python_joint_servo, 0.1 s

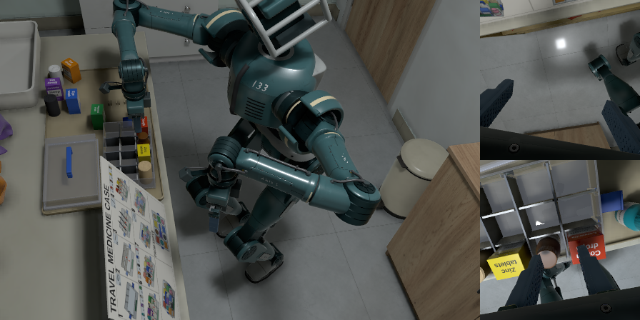R joints 93 50 -88 120 -86 93 -85, 385 -178 919, 0 0 -100, -42 -91 0, 43. L joints 125 62 -106 116 111 -97 7, 381 269 1022, 0 0 -100, -72 -69 0, 110. Torso joints 323. Base. Camera 783 780 2008, -42 -48 -77, -82 57 9
right.servo_j([1.631, 0.870, -1.541, 2.091, -1.497, 1.617, -1.490])
right.gripper.move(0.043)
left.servo_j([2.175, 1.082, -1.842, 2.019, 1.937, -1.693, 0.116])
left.gripper.move(0.110)
torso.move(0.323)
base.move(0.000, 0.000, 0.000)

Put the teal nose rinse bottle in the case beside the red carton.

right.servo_j([1.633, 1.051, -1.554, 2.177, -1.501, 1.616, -1.586])
left.servo_j([2.173, 1.082, -1.844, 2.021, 1.933, -1.690, 0.117])
torso.move(0.325)
